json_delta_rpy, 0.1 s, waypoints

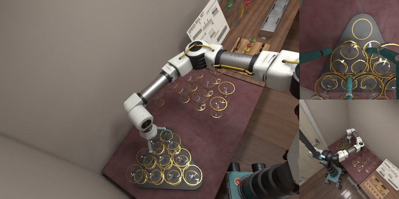R 569 -164 132, 0 0 -100, -88 48 0, 90, tips 0 -51 199, 44 26 199, -45 26 199. Base. Camera 378 147 1069, 21 -51 -83, -98 -7 -20

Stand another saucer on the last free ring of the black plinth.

{"arm": {"position": {"x": -0.4, "y": -0.1, "z": 0.5}, "rotation": {"roll": -0.1, "pitch": -0.1, "yaw": -0.5}, "grip": 0.53, "thumb": {"thumb_x": 0.0, "thumb_y": -2.1, "thumb_z": 0.0}, "index": {"index_x": 2.0, "index_y": 1.3, "index_z": 0.0}, "middle": {"middle_x": -2.3, "middle_y": 1.0, "middle_z": 0.0}}, "base": {"forward": 0.0, "left": -0.2, "turn_left": 0.0}}
